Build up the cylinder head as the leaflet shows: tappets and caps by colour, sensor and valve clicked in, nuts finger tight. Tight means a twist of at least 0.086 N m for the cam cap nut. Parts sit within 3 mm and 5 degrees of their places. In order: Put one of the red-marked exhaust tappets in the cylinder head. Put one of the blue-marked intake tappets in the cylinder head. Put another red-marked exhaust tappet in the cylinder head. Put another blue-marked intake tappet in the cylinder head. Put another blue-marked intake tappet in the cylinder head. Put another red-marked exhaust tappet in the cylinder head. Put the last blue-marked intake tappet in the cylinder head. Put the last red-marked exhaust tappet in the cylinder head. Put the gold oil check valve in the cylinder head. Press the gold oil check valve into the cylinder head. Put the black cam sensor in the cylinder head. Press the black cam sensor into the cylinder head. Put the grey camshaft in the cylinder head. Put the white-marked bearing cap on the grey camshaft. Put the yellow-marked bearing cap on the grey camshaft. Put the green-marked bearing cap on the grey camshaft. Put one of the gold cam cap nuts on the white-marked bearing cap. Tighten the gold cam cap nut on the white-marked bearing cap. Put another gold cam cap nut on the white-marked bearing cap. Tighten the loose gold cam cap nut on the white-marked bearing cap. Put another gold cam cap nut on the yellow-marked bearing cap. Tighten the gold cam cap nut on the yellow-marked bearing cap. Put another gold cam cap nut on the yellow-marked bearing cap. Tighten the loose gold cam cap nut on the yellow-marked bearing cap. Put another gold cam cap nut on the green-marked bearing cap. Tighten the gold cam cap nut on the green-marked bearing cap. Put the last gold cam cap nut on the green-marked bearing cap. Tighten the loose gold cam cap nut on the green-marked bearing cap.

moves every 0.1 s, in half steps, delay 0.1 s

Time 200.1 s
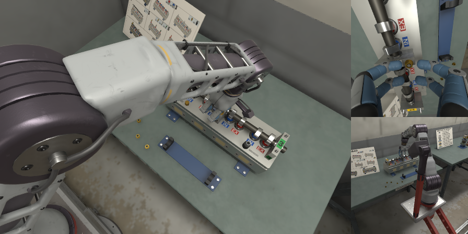C565 R526643329492599509424500435026t518479631i518522631m482519630r482481630e459543276

hold
hold
R495496493500452500500
R491492489500402500500
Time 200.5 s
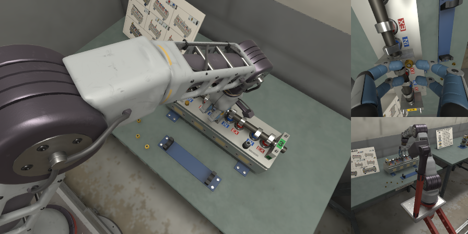C565 R526643329492599509426500433023t518480631i518519631m482519630r482481630e459543276

R492490485502382501500
R496492483500380503500
R500494482499380502500
R501496483499380502500
